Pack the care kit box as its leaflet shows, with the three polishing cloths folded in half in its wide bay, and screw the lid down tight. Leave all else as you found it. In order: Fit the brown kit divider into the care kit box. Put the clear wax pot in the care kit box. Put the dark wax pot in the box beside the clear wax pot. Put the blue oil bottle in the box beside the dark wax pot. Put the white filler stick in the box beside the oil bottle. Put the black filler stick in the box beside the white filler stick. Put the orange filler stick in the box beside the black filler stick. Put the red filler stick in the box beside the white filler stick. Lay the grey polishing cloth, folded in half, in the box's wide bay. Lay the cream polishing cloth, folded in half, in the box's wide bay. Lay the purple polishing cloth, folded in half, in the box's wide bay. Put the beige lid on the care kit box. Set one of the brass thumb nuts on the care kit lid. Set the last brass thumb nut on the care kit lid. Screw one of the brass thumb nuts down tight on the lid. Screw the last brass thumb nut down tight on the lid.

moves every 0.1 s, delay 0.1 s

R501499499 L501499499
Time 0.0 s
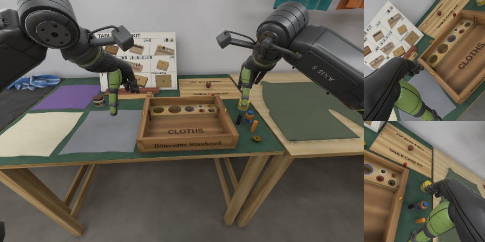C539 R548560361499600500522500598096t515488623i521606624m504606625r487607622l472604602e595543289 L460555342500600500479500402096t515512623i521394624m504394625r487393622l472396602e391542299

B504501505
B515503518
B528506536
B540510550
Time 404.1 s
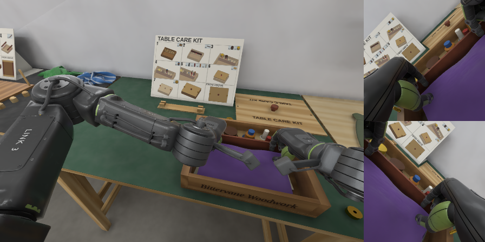C538 R568588324503594533500467594007t515531625i515563625m506544574r490540566l478539560e631557243 L525588335512594532459534415006t515468625i516438625m506456574r490460566l478461560e437543323

R498490499 L499491498
R498489498 L498490498
R498489497 L498488498
R499491498 L499490499
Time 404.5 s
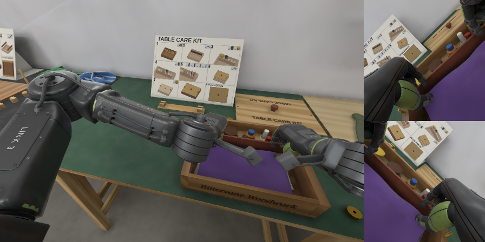C538 R568585324503594533501467594007t515531625i515563625m506544574r490540566l478539560e631556243 L525585334512594532459534415006t515468625i516438625m506456574r490460566l478461560e436541322

R499494499 L499495499
hold
hold
R499496499 L498495499t500506499i499494500
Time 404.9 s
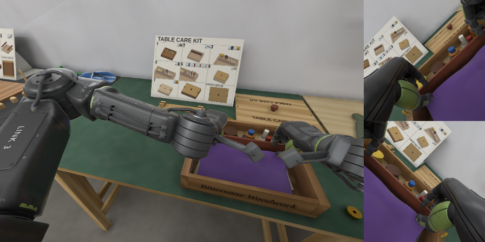C538 R568582324503594533500467594007t515531625i515563625m506544574r490540566l478539560e631555243 L525582334512594532459534415006t515468625i516438625m506456574r490460566l478461560e436540322

R498493499 L496490499t500516499i499485500
R498488498 L494483498t500515500
R498484498 L491478497i500490500
R497482497 L484479497498499501500
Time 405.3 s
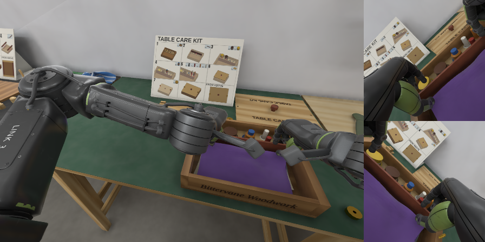C538 R567580323503594533500467594007t515531625i515563625m506544574r490540566l478539560e630554244 L523578334512594532459534415024t515480624i515426625m506456574r490460566l478461560e435538321

R495483497499501500500 L477483498496498501500e479488492
R495487498497502500500 L472489499495497501500
R496491499495503501500 L470493499495496502500
R497492499494504501500 L469495499494496502500
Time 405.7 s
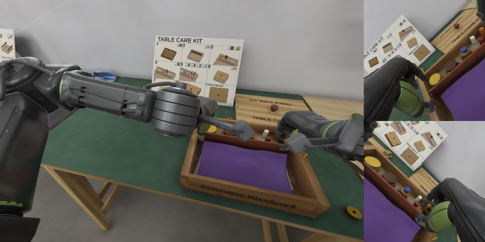C539 R566576322504595531503469595007t515531625i515563625m506544574r490540566l478539560e628553246 L514574333510596528461529413030t515484625i515422625m506456574r490460566l478461560e425536319

R497492498494504501500 L469495499494496502500
R497493498494504501500 L469495499494496502500
R497493498493504501500 L470495498494496501500
R496493498493504501500 L470495498494497501500
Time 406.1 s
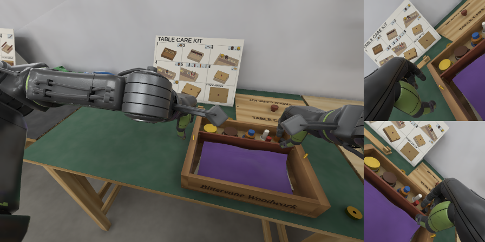C539 R565573322504597522509477597007t515531625i515563625m506544574r490540566l478539560e627550251 L501572332506598519466520408030t515484625i515422625m506456574r490460566l478461560e414536315

R497493498494504501500 L470495499495497502500e476500485
R497493498494504501500 L470495499495496502500e477499484
R497493498494504501500 L470495499494496502500
R497493498494504501500e495491508 L471495499494496502500
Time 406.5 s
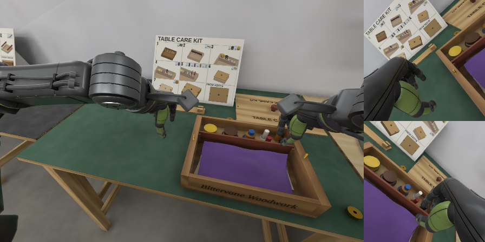C538 R564568321503599512514488598007t515531625i515563625m506544574r490540566l478539560e625544256 L488568331504599511471512405030t515484625i515422625m506456574r490460566l478461560e403535307

R497494498494504501500e495490507 L472496499495496502500
R497495498495504501500 L476496499496497502500
R498496498496503501500 L481496499496498501500
R499497499 L486497499497498501500
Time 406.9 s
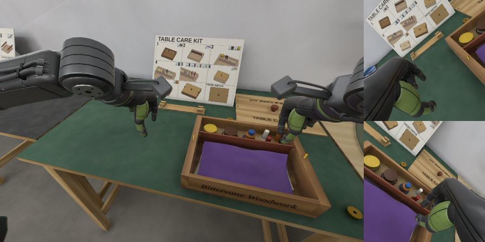C539 R562568320501600503521497598007t515531625i515563625m506544574r490540566l478539560e622543259 L475569331501600503475503403030t515484625i515422625m506456574r490460566l478461560e394539302

R500497499499501500500 L491498499
R500498499499501500500
L499499500499500500500
hold
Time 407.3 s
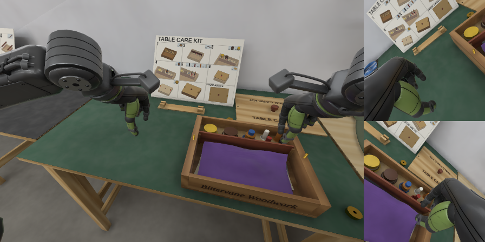C539 R562567320501600500523499597007t515531625i515563625m506544574r490540566l478539560e621542260 L471569331500600501477501403030t515484625i515422625m506456574r490460566l478461560e392540300

L500499499500500500500
hold
hold
L501499499
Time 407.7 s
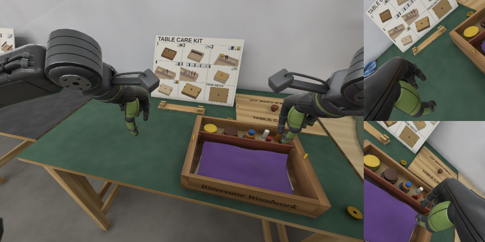C539 R562567320501600500523500597007t515531625i515563625m506544574r490540566l478539560e621542260 L471569331500600500477500403030t515484625i515422625m506456574r490460566l478461560e392540300

R501499499
L501499499
hold
hold
hold
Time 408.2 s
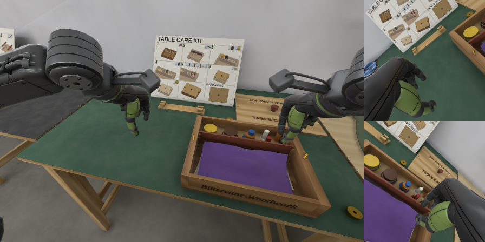C539 R562567320501600500523500597007t515531625i515563625m506544574r490540566l478539560e621542260 L471569331500600500477500403030t515484625i515422625m506456574r490460566l478461560e392540300

B503497500
B512488500
B522478501
B528473502
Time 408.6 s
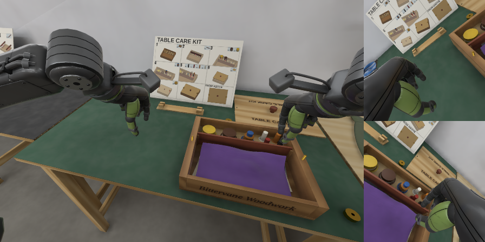C538 R564563322501600501521499598007t515531625i515563625m506544574r490540566l478539560e624539264 L473565332501600500479500402030t515484625i515422625m506456574r490460566l478461560e395536300

B526475501
B517484500
hold
hold
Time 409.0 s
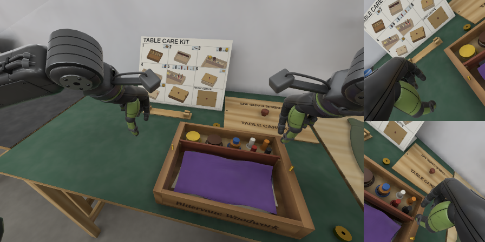C540 R569567318500600500522500598007t515531624i515563625m506544574r490540566l478539560e626541258 L478567328499600499478499402030t515484625i515422625m506456574r490460566l478461560e397538294

Ri500499500
R501500500
hold
hold
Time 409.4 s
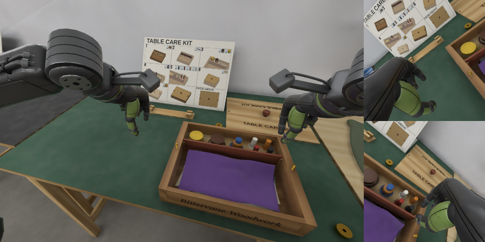C538 R563564321501600500524499597007t515531625i515562625m506544574r490540566l478539560e622539262 L472565333500600500476500403030t515484625i515422625m506456574r490460566l478461560e393536303

hold
hold
Ri500501500
Rt500496501i500506501m500500503
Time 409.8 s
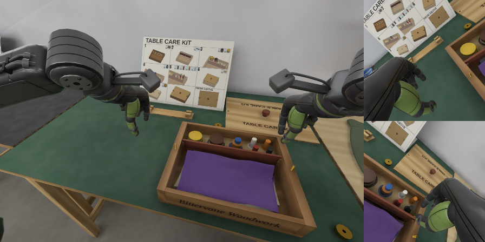C539 R566563318501600500522500597007t515531625i515562625m506544574r490540566l478539560e625538259 L475564328500600500478500403030t515484625i515422625m506456574r490460566l478461560e396535297

Rt499484503i500518503m499501518
Rt500469501i503530501m498520540
Rt500464498i505532499m497547546
Rt501471496i506526496m499554532
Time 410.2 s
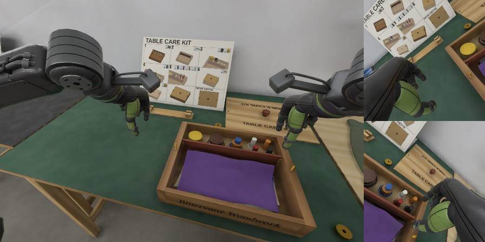C539 R566563318501600500522500597042t515511627i517585628m505551604r490540566l478539560e625538259 L475564328500600500478500403030t515484625i515422625m506456574r490460566l478461560e396535297

Ri506516497m502539513
Rt500493498m503524501
hold
hold
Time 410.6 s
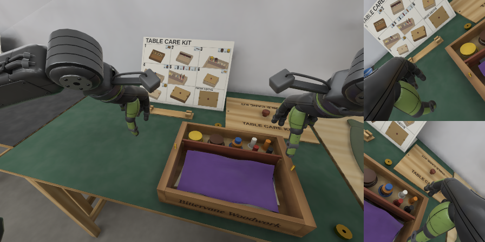C539 R566563318501600500522500597096t515488623i523606624m506603626r490540566l478539560e625538259 L475564328500600500478500403030t515484625i515422625m506456574r490460566l478461560e396535297

hold
hold
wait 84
R502499503t500506501i500495501m500496500
R504500507t500517501i500485501m500488500
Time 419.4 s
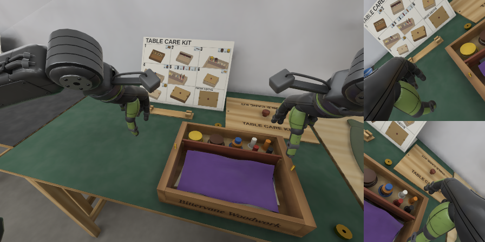C539 R566563318501600500522499597096t515488623i524606624m507606625r490540566l478539560e625538259 L475564328500600500478500403030t515484625i515422625m506456574r490460566l478461560e396535297

R507500513t500516501i500486501
R509500518t500513500i500488500m500488500
R511500524t500512500i500489500m500488500
R513500527t500508500i500490500m500488500
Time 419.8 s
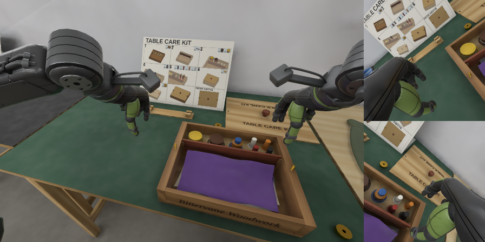C539 R569563325501600500522500598070t515506624i524589626m506593625r490540566l478539560e625539260 L475564328500600500478500403030t515484625i515422625m506456574r490460566l478461560e396535297

R514500527t500506500i500496500m500490500
R513500528i500497500m500495500
R513500528t500503500m500499500
R514500528t500509499i500495499m500498499r500501498l500500498
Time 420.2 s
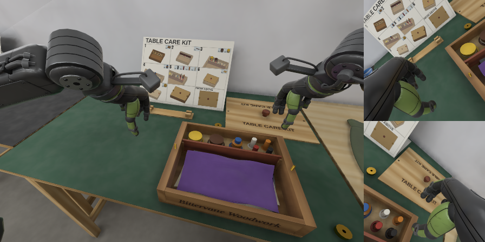C539 R575563338501600500522500598054t515513624i523582626m506581625r490540566l478539560e623540263 L475564328500600500478500403030t515484625i515422625m506456574r490460566l478461560e396535297

R513500527t500502500i500499500r500501500l501500500
R513500527t500498500m500499500
R513501527r500500501l500500501
R513502527
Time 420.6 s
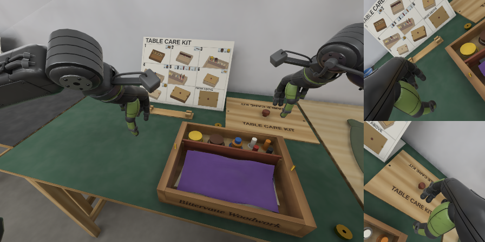C539 R581564351500600500522500597050t515515624i524580625m506580625r490541566l479539559e619541268 L475564328500600500478500403030t515484625i515422625m506456574r490460566l478461560e396535297

R513505527
R512507527500500500500
R511510526
R510512525
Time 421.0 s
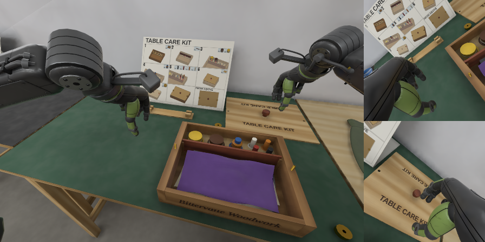C539 R586567363500600499522501598052t515514624i524580626m506581625r490541566l478539560e615542273 L475564328500600500478500403030t515484625i515422625m506456574r490460566l478461560e396535296

R510514525
R509516523
R509516521
R508515519
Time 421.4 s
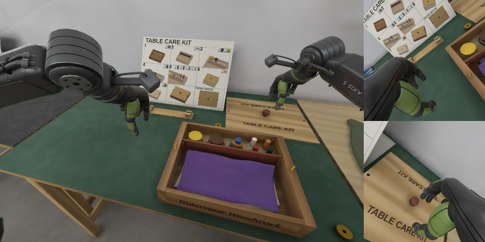C539 R590574374500600499522501598052t515514624i524580626m506581625r490541566l478539560e609544279 L475564328500600500478500403030t515484625i515422625m506456574r490460566l478461560e396535296

R506512516
R505509513
R504506509
R502504505
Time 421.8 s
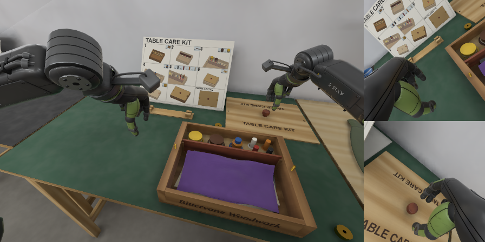C540 R596583381500600499522501598052t515514624i524580626m506581625r490541566l478539560e606549284 L478567328500600500478500402030t515484625i515422625m506456574r490460566l478461560e399538295

R501501502
hold
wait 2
R500501499t500503500i500499500m500499500
R500503500t501512499i500494499m500494499r500500498l501500499
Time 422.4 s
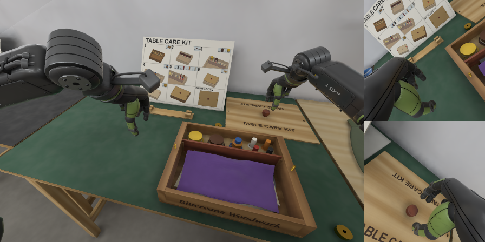C539 R593580383500600500522500597052t515514624i524580626m506580625r490541566l478539560e601547285 L475564328500600500478500403030t515484625i515422625m506456574r490460566l478461560e396535296

R501506501t500505500i500498500m500498500r500499500l501500500
R501508502t501514498i500493499m500493499r500500498l500500498
R500509502t499496501i500500501m500499501r500500501l500500501
R500509502
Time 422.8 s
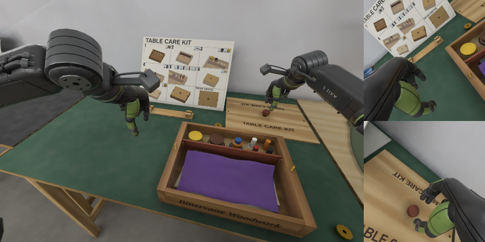C539 R594583383500600500522500597040t516522624i524577625m506577625r490540565l479539559e601548285 L475564328500600500478500403030t515484625i515422625m506456574r490460566l478461560e396535296

R501509501i500502500
R501509501501501500500t500497500m500501500
R501509500
R500509500
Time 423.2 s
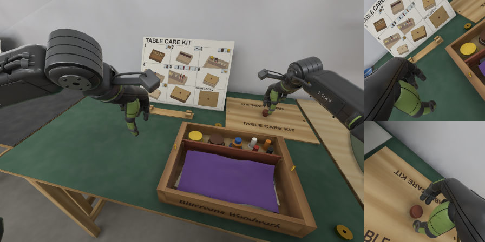C539 R591591385500600500525500597043t515518625i524576625m506576626r490540566l479539560e595554286 L471567330500600500476500403030t515484625i515422625m506456574r490460566l478461560e391538300

R500509500
R500508499
R500506499
R501503499
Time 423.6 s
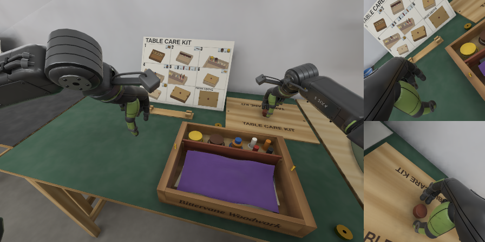C539 R594592385500600500523500597044t515518624i524576625m506576625r490540566l479539560e600552286 L475564328500600500478500403030t515484625i515422625m506456574r490460566l478461560e396535296

R500501499
R500499499
hold
hold
hold
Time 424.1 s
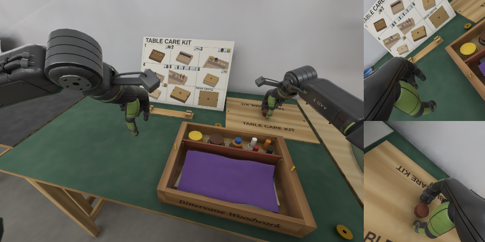C539 R594593385500600500523499597044t515518624i524576625m506576625r490540566l479539560e600553286 L475564328500600500478500403030t515484625i515422625m506456574r490460566l478461560e396535296

Rt500505500i500496500m500495500
hold
Rt500505500i500496500m500495500
Rt500504500i500496500m500495500
Rt500504500i500496500m500495500
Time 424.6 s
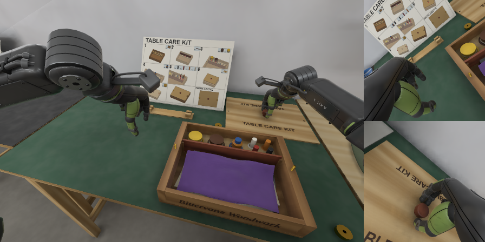C539 R594593385500600501523499597034t515522624i524572625m506571625r490540566l479539560e600553286 L475564328500600500478500403030t515484625i515422625m506456574r490460566l478461560e396535296

Rt500504500i500496500m500495500
Rt500501500i500496500m500494500
Rt500499500i500496500m500495500
Ri500496501m500494500
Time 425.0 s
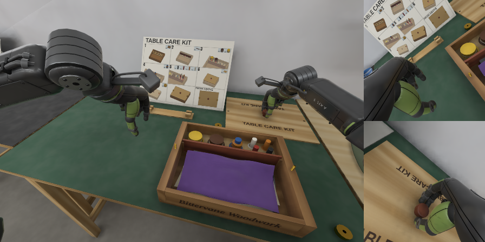C539 R594593385500600501523499597027t515524625i524567625m506565626r490540566l479539560e600553286 L475564328500600500478500403030t515484625i515422625m506456574r490460566l478461560e396535296

Ri500496501m500500499
Ri500495500
Rt500507499i500497499m500495498
Rt501518496i499492497m499489497r500500497l500500498
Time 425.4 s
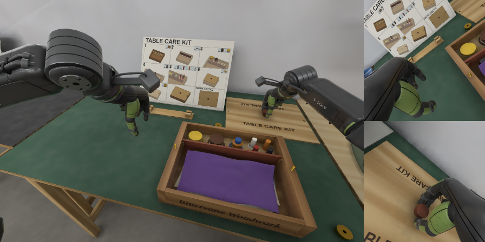C540 R596597385500600501523499597026t515523625i524564626m506564625r490540566l479539560e604556286 L478567328500600500478500402030t515484625i515422625m506456574r490460566l478461560e399538295

Rt502524493i498489496m499487496
Rl501500497
Rt503523493i498489496m500488495r500500497l501501497
hold
Rr500500497l500500498
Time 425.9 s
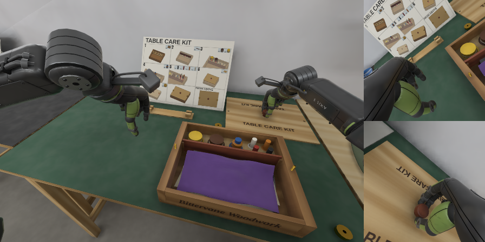C539 R594593385500600501523499597022t515526624i524563625m506561625r490540563l479540557e600553286 L475564328500600500478500403030t515484625i515422625m506456574r490460566l478461560e396535296

Rt502523493r500500497l500500498
hold
Rr500501497l500501498
hold
Rl500501498
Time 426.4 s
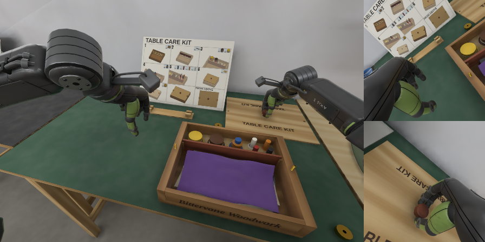C539 R594593385500600500523499597022t515525624i524563625m507561625r491541558l479541553e600553286 L475564328500600500478500403030t515484625i515422625m506456574r490460566l478461560e396535296

Rr499501498l500501498
R500497499
R501494499
R501489499
R500484499t502526491i498488496m499486494r500501500
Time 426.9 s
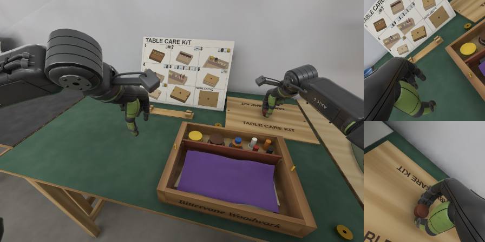C540 R597596385500600500523500597022t515525624i524563625m507561625r490542556l478542551e603556286 L478567328500600500478500402030t515484625i515422625m506456574r490460566l478461560e399538295

R500483498t503529490i498487496m499485493
R500482498t503532488i498485495m499484492
R501482498
R501483498m498483492
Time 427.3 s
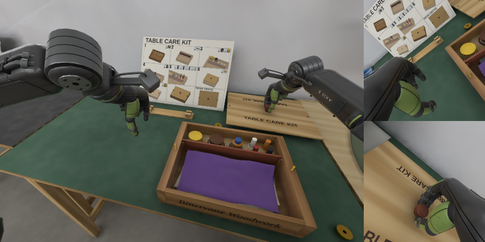C540 R597589385500600501523499597021t515526624i524563625m507561625r490542556l478542551e603553286 L478567327500600500478500402030t515484625i515422625m506456574r490460566l478461560e399538295

R501484498
R500483498
R500483498
R500483497
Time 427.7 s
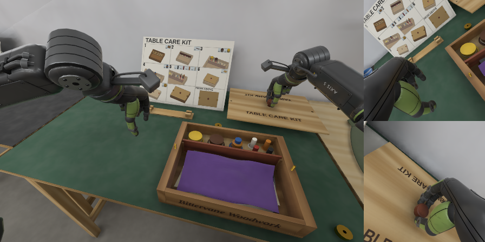C540 R597583385500600501523499597021t515526624i524563625m506561625r490543556l478542551e603549286 L478567327500600500478500402030t515484625i515422625m506456574r490460566l478461560e399538295

R500483497
R500484497
R500485498
R500487498
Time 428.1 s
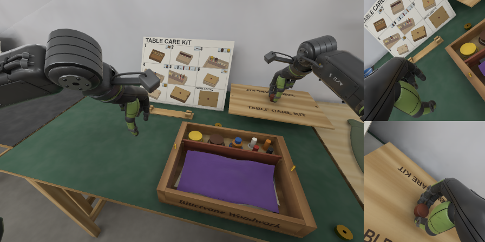C540 R597576384500600501523499597021t515526624i524563625m505561625r490543556l478542551e602546286 L478567327500600500478500402030t515484625i515422625m506456574r490460566l478461560e399538295

R500490498
R500493498
R500495498
hold
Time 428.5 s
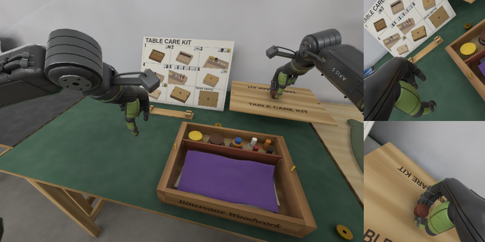C540 R597573384500600500523499597021t515526624i524563625m505561625r490543556l478542551e601544286 L478567327500600500478500402030t515484625i515422625m506456574r490460566l478461560e399538295

hold
hold
R500498497
R499497494
R498497491500499501500
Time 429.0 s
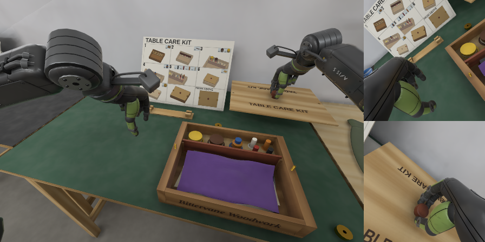C540 R597573383500600501523499597021t515526624i524563625m505561625r490543556l478542551e602544286 L478567327500600500478500402030t515484625i515422625m506456574r490460566l478461560e399538295

R498496488
R498496484500499500500
R496495481
R495495479500499500500
